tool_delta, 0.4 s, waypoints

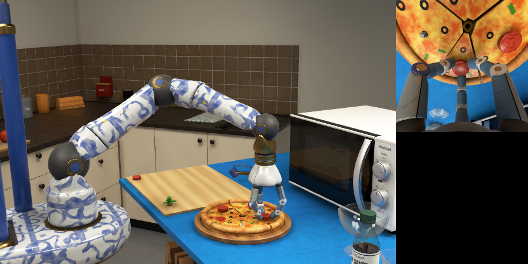R 179 535 1284, 0 100 0, 73 0 68, 26, tips 0 -22 146, 16 10 146, -19 11 146. Base. Camera 579, 0 22 97, 100 2 0

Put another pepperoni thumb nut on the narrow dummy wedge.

R500502499500500604485t500509496i488494494m514493493 B500500500
